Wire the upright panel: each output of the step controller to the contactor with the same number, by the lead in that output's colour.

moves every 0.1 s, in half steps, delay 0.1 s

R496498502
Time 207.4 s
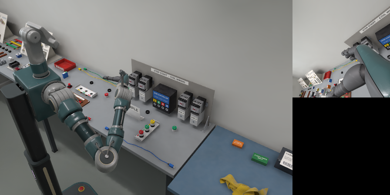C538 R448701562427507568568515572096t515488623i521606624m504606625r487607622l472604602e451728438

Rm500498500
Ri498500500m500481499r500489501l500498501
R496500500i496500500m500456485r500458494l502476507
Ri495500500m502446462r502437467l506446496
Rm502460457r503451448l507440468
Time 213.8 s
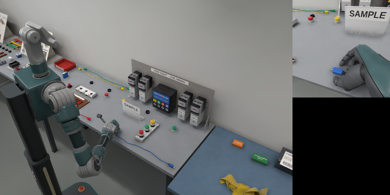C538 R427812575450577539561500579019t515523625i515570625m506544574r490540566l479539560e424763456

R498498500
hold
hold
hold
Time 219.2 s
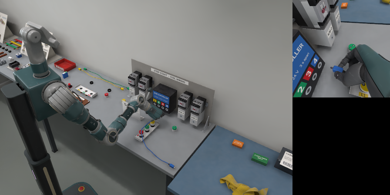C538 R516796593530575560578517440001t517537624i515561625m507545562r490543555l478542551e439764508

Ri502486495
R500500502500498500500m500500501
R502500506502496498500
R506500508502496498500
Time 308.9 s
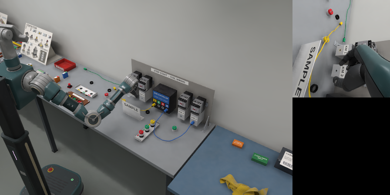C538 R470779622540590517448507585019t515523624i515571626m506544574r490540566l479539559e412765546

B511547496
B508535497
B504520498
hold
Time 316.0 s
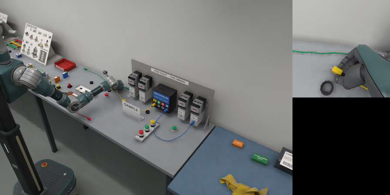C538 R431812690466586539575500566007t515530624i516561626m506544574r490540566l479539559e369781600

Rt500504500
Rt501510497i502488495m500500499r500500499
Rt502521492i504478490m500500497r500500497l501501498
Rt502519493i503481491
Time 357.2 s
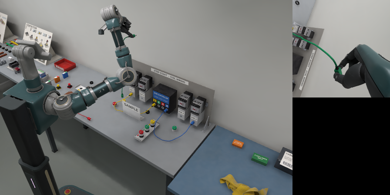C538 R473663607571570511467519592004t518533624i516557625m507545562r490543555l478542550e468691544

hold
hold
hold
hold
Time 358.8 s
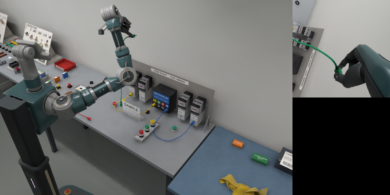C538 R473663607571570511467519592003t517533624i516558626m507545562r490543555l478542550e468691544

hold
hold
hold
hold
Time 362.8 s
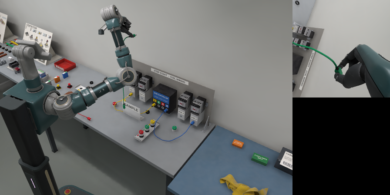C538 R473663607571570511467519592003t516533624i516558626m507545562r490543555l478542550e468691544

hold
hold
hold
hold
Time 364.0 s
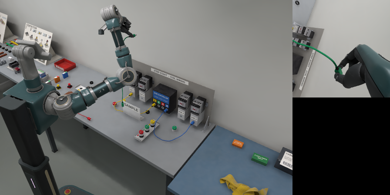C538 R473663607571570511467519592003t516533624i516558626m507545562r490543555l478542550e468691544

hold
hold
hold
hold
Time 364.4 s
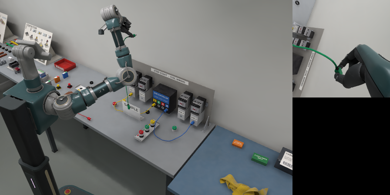C538 R473663607571570511467519592003t516533624i516558626m507545562r490543555l478542550e468691544

hold
hold
hold
hold
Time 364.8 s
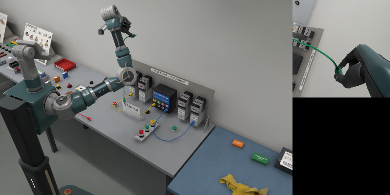C538 R473663607571570511467519592003t516533624i516558626m507545562r490543555l478542550e468691544

hold
hold
hold
hold
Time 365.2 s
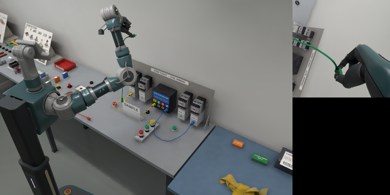C538 R473663607571570511467519592003t516533624i516558626m507545562r490543555l478542550e468691544

hold
hold
hold
hold
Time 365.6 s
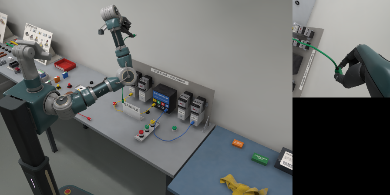C538 R473663607571570511467519592003t516533624i516558626m507545562r490543555l478542550e468691544

hold
hold
hold
hold
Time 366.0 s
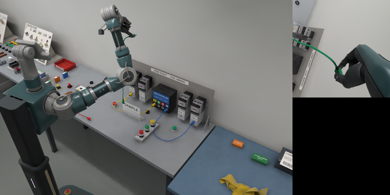C538 R473663607571570511467519592003t516533624i516558626m507545562r490543555l478542550e468691544

hold
hold
hold
hold
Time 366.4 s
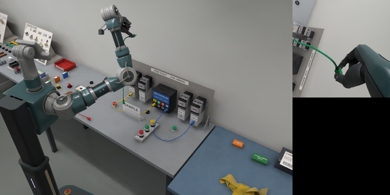C538 R473663607571570511467519592003t516533624i516558626m507545562r490543555l478542550e468691544

hold
hold
hold
hold
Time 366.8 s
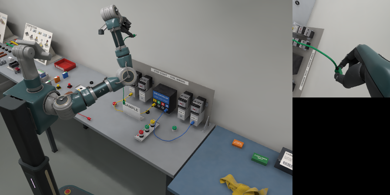C538 R473663607571570511467519592003t516533624i516558626m507545562r490543555l478542550e468691544

hold
hold
hold
hold
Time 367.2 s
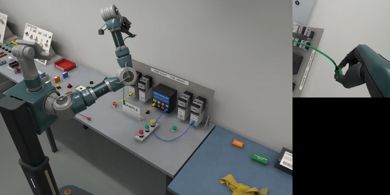C538 R473663607571570511467519592003t516533624i516558626m507545562r490543555l478542550e468691544

hold
hold
hold
hold
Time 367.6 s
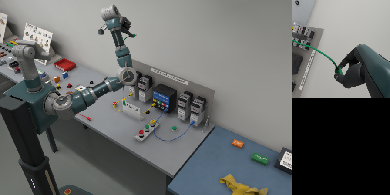C538 R473663607571570511467519592003t516533624i516558626m507545562r490543555l478542550e468691544

hold
hold
hold
hold
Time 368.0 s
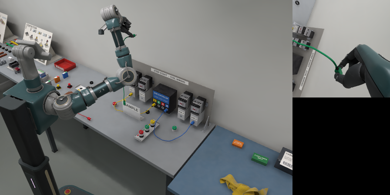C538 R473663607571570511467519592003t516533624i516558626m507545562r490543555l478542550e468691544

hold
hold
hold
hold
R486514492500496500500e512512482
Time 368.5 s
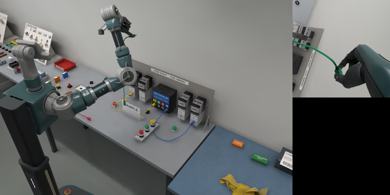C538 R473663607571570511467519592003t516533624i516558626m507545562r490543555l478542550e468691544

R478534482498490498500e521520466
R482554474496486498500e529534450
R489570468496484498500t500517494i503482493e531552445
R503584464496484498500t501520493i504479491e533568433
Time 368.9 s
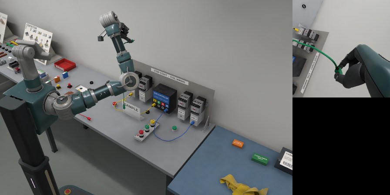C538 R470672603571569516460521589003t515533624i516558626m507545562r490543555l478542550e472695537

R517590462496482498500t502523491i505476489
R529590462496482500500t503526489i505473487
R535590463496484500500t504529487i506471485
R541586465496486498500t504527488i506472486
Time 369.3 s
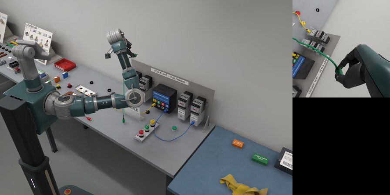C538 R476692595569569523449524583002t514534624i516557625m507545562r490543555l478542550e478710521

R547584465498488498500t503519493i504479491
R549584467498488498500t502513496i503485495
R551582469498488498500
R556582471498488498500
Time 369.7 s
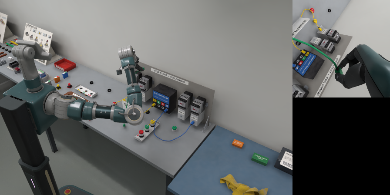C538 R487711588567569528441526577003t514533624i516558626m507545562r490543555l478542550e479718498

R558580471498488498500i502485494
R558580473498488496500
R558580473498488496500t503518494i502483493
R560580475498490498500t503516495i502485494
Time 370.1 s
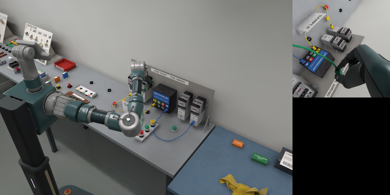C538 R500730582566568533435529571003t514533624i517557626m507545562r490543555l478542550e475714477

R560580477498490498500t504520493i503482492
R560580477498490498500t504515495i502486495
R560580477498490498500
R560582479498490498500
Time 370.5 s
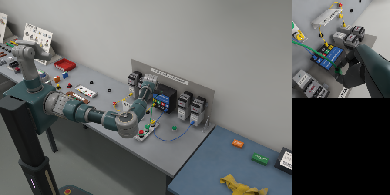C538 R513748577564568536431530565003t515533624i517557626m507545562r490543555l478542550e472707470

R558584481498490498500
R556584483500490498500
R556584485500490496500
R554586487498490496500
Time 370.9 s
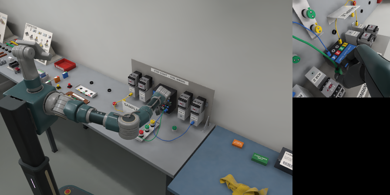C538 R527766574562567541426531560003t515533624i517558626m507545562r490543555l478542550e473712473

R550586491498490498500
R538580497498492498500t503516495i502484494
R528568502498492498500t503514495i502485494e505550544
R516550504t503517494i502482493
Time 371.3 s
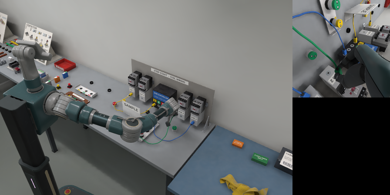C538 R537785573560567544423533554003t516533624i516557626m507545562r490543555l478542550e474725480

R508536506500496498500t503514496i502486495
R500520502
hold
Rt501514495
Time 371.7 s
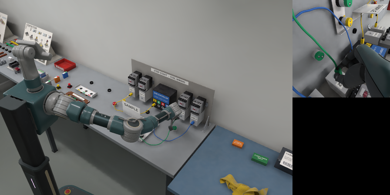C538 R540792574559567546421534552004t517533624i516557626m507545562r490543555l478542550e475731486

hold
R498498500
R500500502498500500500
R500504504
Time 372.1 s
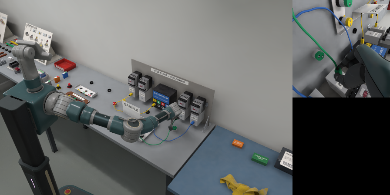C538 R540792574559567545422534552004t516533624i516557626m507545562r490543555l478542550e475731486

R498506506498502502500
R500504506496502502500
R500504506
R500506506498500502500
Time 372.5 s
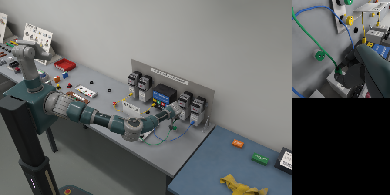C538 R541793575559569543422534552004t516533624i516557626m507545562r490543555l478542550e475732489

R500506504496500502500
R500504504
R498506506498500500500
R500506504496500502500
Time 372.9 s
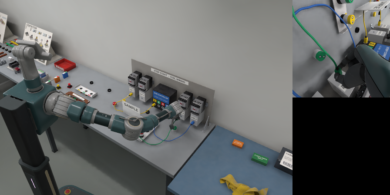C538 R541795577558570542421535551004t516533624i516557626m507545562r490543555l478542550e475734492

R500506504
R500504506
R500504506498500500500
R500506504496500502500
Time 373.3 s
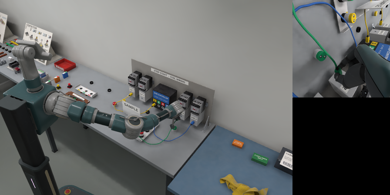C538 R542797578557571541421535550004t516533624i516557626m507545562r490543555l478542550e475735495

R500504506
R502502506498502500500
R502502506
R502500506498500500500
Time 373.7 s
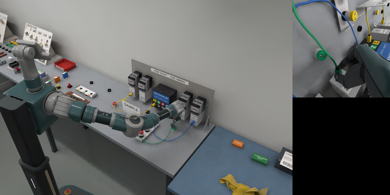C538 R543798579556573539421535550004t516533624i516557626m507545562r490543555l478542550e475736499

R500498506
R500498504500500500500
R500498504
R500496504
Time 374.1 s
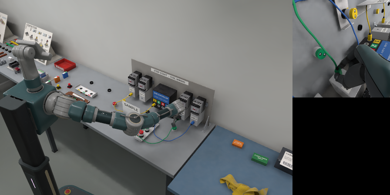C538 R544799581556573539420535549004t516533624i516557626m507545562r490543555l478542550e475737502

R500496504
R500498502
R500498502
R500498504
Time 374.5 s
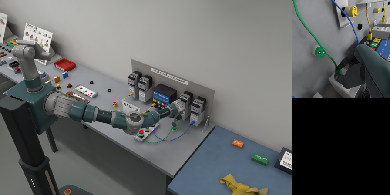C538 R545799582556573538420535549003t516533624i516558626m507545562r490543555l478542550e475737505

R500496506t502515495i502483493
R502496506t502518494i503480492
R496498498t502522492i504478490
Rt502523491i504476489
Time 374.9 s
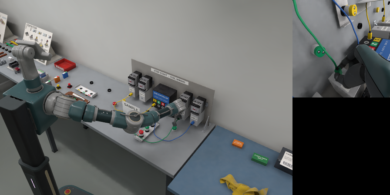C538 R545799582556573538420535549003t516533624i516557626m507545562r490543555l478542550e475737507

hold
Rt503523491
hold
hold
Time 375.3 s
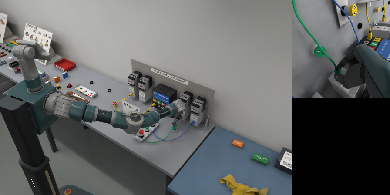C538 R545799582556573539421535550003t516533624i519557626m507545562r490543555l478542550e475737506

Rt504526490i503474487
R496496498t504529488i503471485
R498494500t504528488i504473486
R500494502t503520493i503481492
R502494502t502515495i502485494
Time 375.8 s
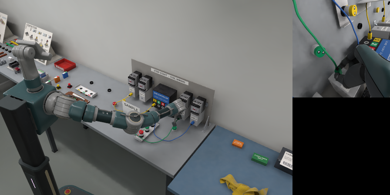C538 R545798582556573538420535549003t516533624i516557625m507545562r490543555l478542550e475737506

R502494504t503518493i504481492
R502494504t503521492i504478490
R504492502t503524491i504474488
R504490500t502527489i501471485
